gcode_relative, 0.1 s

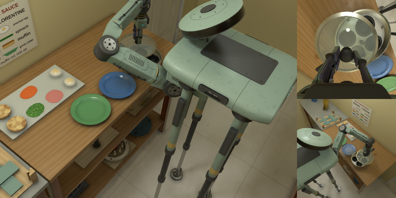R 577 -181 149, 1 0 -100, -82 58 -1, 37. Base. Camera -202 970 1226, 33 -57 -75, -81 -58 9

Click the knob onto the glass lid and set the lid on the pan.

G91 G1 X0.0 Y0.0 Z0.0 A0.0 B0.0 C0.0 S27.8
